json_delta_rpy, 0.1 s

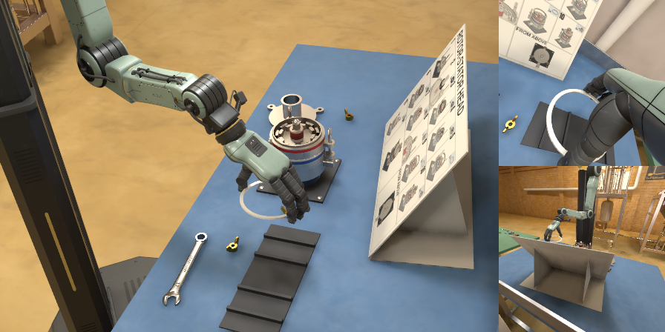R 359 -430 152, 0 -1 -100, 62 -78 1, 115, tips 20 -18 144, 28 131 147, 5 129 148, -16 125 145. Base. Camera 56 -1491 1110, 19 76 -62, 95 -31 -9

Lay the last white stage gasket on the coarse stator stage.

{"arm": {"position": {"x": 12.0, "y": 17.5, "z": 10.6}, "rotation": {"roll": 0.2, "pitch": -0.4, "yaw": -1.7}, "grip": 0.99}}
